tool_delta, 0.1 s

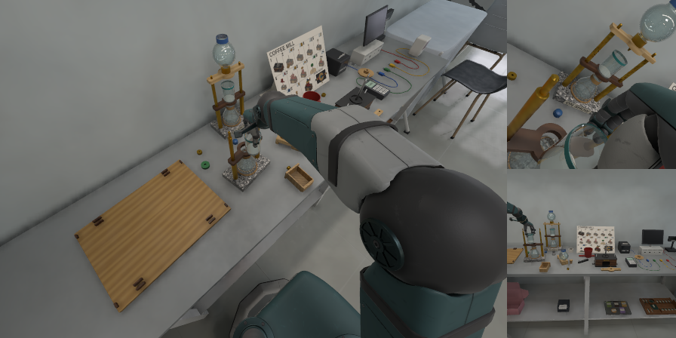R -4 522 468, 0 100 0, -31 0 95, 48, tips 16 13 124, 21 76 126, 4 76 125. Base. Head 50 57. Camera 788, 0 84 54, 100 0 0

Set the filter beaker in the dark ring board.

R510530507500500499485t502530493i499480496m500489497 B500500500
